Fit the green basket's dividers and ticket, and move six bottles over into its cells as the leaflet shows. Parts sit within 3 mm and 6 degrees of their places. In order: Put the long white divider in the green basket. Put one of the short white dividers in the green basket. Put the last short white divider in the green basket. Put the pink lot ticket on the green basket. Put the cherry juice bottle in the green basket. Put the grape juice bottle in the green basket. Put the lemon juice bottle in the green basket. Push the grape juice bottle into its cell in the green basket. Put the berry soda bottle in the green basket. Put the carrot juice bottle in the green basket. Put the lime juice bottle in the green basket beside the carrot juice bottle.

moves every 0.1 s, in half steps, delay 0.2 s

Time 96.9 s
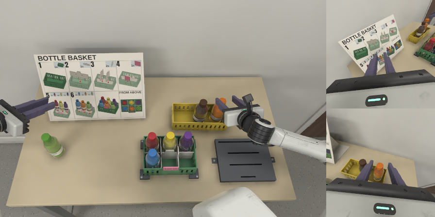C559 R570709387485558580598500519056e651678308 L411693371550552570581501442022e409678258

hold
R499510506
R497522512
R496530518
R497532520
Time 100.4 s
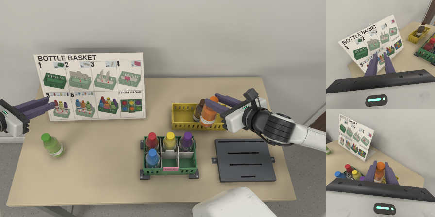C559 R545677362454558567583500556029e645663310 L411694371550552570581501442022e409678258

R420486430501478502500e453472518
R421492432501478502500e453482521
R426518438500474500500e463500521
R437548450500470500500
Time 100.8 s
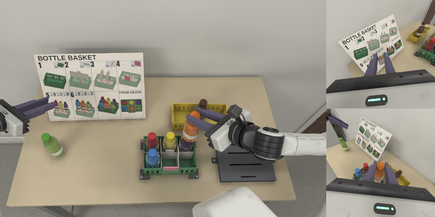C559 R529674348445558560574499567029e637658313 L411694371550552570581501442022e409678258

R460572467498474501500
R481578482498480501500
R494560492500488500500
R499538496500494500500
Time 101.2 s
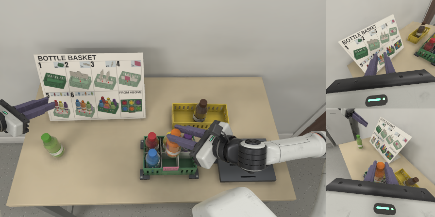C559 R515684337434558548559500581029e631663317 L411694371550552570581501442022e409678258

R502518499500496500500
R501506502
hold
hold
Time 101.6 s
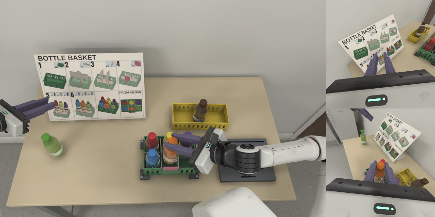C559 R515694336431558544553500585029e634670318 L411694371550552570581501442022e409678258

hold
R500510500
R499524498502500499500
R500532497
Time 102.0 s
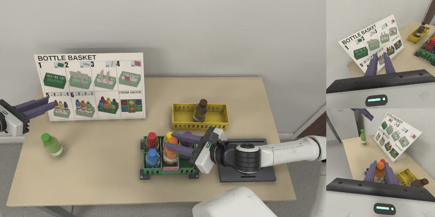C559 R514694336431558544553500585029e634670318 L411694371550552570581501442022e409678258

R500536497e503516500
R502544499e504520499
R500552500e503530500
R500556500e503532500
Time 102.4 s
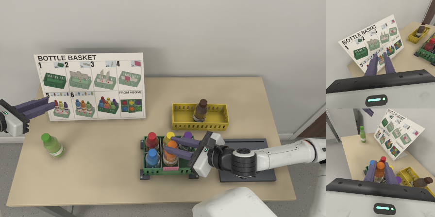C559 R514702335431558544553499585029e634673318 L411693371550552570581501442022e409677258

R502554499
R502544499
R502532499
R500518500
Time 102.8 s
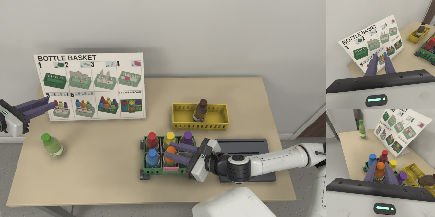C559 R514714335431558544553499585029e635681318 L411694371550552570581501442022e409678258

R500510500500500500517
hold
hold
hold
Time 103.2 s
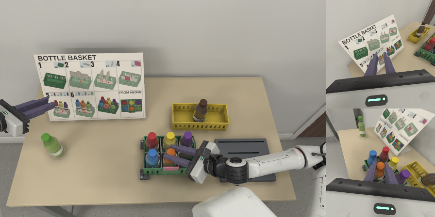C559 R514718335431558544553499585029e635684318 L411693371550552570581501442022e409678258

R500500500
hold
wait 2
R500486500 L499496498500494500534
R504468502 L499492496500488500500
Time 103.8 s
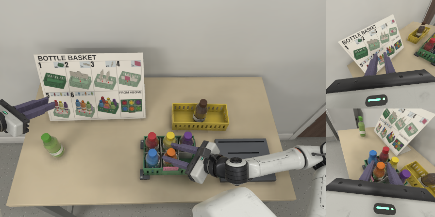C559 R514718335431558544553499585046e635684318 L411694371550552570581501442022e409678258

R517454512500498500500 L499488488498480501500
R533450530500496500500 L499486486498474501500
R553468547500494500500e564478462 L498486481498468501500
R572490561500492500500 L497490480497464500500
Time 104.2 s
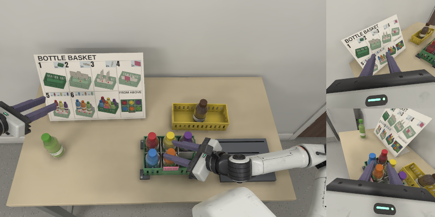C559 R516712337431558544553499585046e637680317 L410692370543552574586501450051e407678252

R579498568498492501500 L499492478497464500500
R579500568498492501500 L497500480496466501500
R579494568501492502500 L494502479497466500500
R578492566500494500500 L496508478496464498500
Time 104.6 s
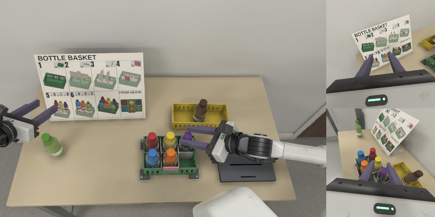C559 R531707349429558539548500588046e652678307 L410690365521554582597501474056e404677239

R573490563500494500500 L495512476496464498500
R564490557502494499500 L492516476497464500500
R547492542502496499500 L492522476497464500500
R531494527500498500500 L493526475496464498500
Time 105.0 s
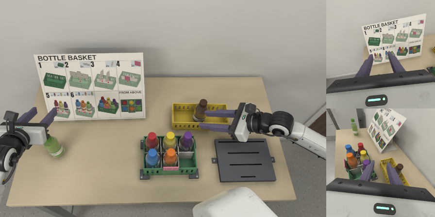C559 R548706364426557535544501590046e659680299 L409691360499555583600500501056e404677233

R515498514 L491530474496462498500
L491534474497462500500
L492538473497464500500
L491542472499464498500
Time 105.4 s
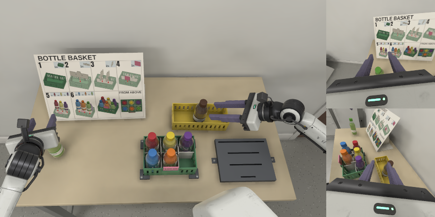C559 R556704371425557534541500591046e660681298 L407696355476557579596500529056e404677232

L492544473498466497500
L493542478496470498500
L495532484497478500500
L496520488500486500500
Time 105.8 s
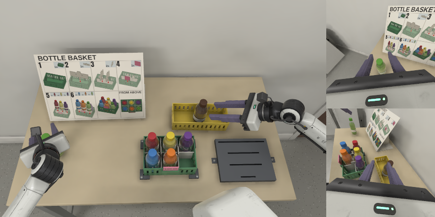C559 R556704371425557534542500591046e660681298 L406705349457558569584499554056e404678235

L497512492
L500506497499498498500
hold
L501498502
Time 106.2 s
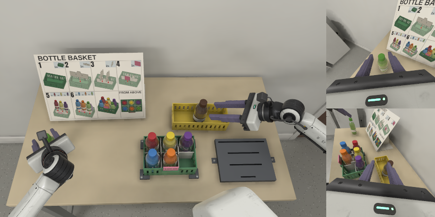C559 R555704371425557534542500591046e660681298 L405710346449559563577500563056e404679237

hold
hold
L496510505
L491520512
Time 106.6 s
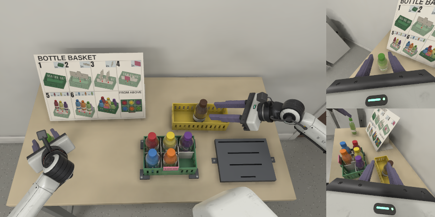C559 R555704371425557534542500591046e660681298 L405711346449559562577499564056e404679238

L489528518
L489532518
L489528516
L491518512501500502500
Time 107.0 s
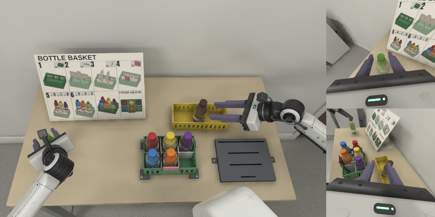C559 R555704371425557534542500591046e660681298 L403715349449560562577499564056e404680239

L496510505
hold
L500500500
L500500500500500500460
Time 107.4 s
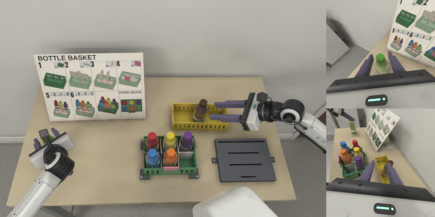C559 R555704371425557534542500591046e660681298 L401719351449559562577500564056e404681240

L500500500500500500460
L500500500500500500460
hold
L500500500500500500464
hold
L502498499
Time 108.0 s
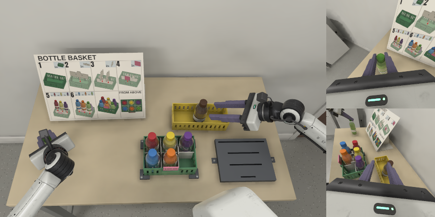C559 R555704371425557534542500591046e660681298 L401719351449559562577500564029e404681240

L502486499
L501468502
L505440504500506500500
L516420501500514500500
L539416498501522502500
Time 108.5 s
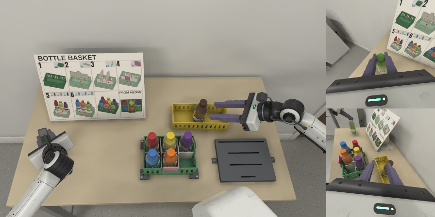C559 R555704371425557534542500591046e660681298 L402715351449559562578500563029e404680240

L563422497503526500500
Re501500502 L582436495503526500500e501480502
L594450494500524500500e504482515
Re500494500 L600462492500520500500e504484522
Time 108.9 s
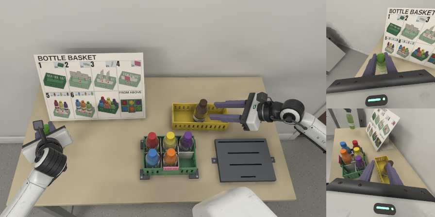C559 R555704371425557534542500591046e660681298 L410699351459559569586500551029e404677239

R500498500 L602470493500520500500
L605472493500520500500
L604474491502522499500
L604474491503522500500
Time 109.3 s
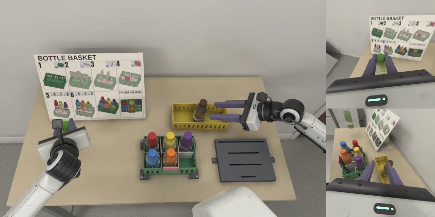C559 R555704371425557534542500591046e660680298 L432690349471559575593500536029e405674243

L604474491500522500500e515474544
L606474490500522500500e519470545
L604474491500522500500e522472549
L603474490500522500500e526472551
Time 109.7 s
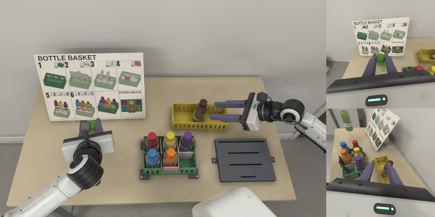C559 R555704371426557534542500591046e660680298 L455684347484559579598500520029e408669253

L604472489502522499500e532470551
L604474489502522499500e533472550
L603474490500522500500e539468551
L603472490500522500500e544468552
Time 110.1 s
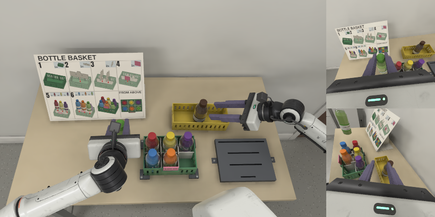C559 R555704371426557534542500591046e660680298 L479679344497559580600500503029e414663264

L604472489502522499500e548470549
L604474489502522499500e552468546
L604476489503522500500e553470543
L604488489500526500500e547482539
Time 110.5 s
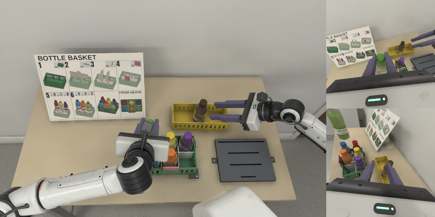C559 R555704371426557534542500591046e660680298 L502673342511560580599500487029e424655276

L602506488500530500500e539498535
L583540490502532499500e519524528
L561572491502532499500e499548521
L535584493500526500500e484558512
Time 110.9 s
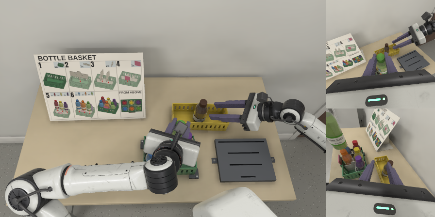C559 R556704371426557534542500591046e660680298 L525671339526560576595500467029e435651285

L516582495500520500500e480558503
L508562497500514500500e480542497
L502540496498508501500
L500518497
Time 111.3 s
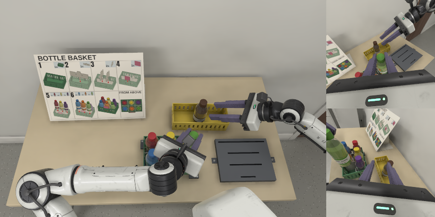C559 R555704371425557534542500591046e660680298 L535688338541559570586500449029e433663288

L500504500
hold
hold
hold
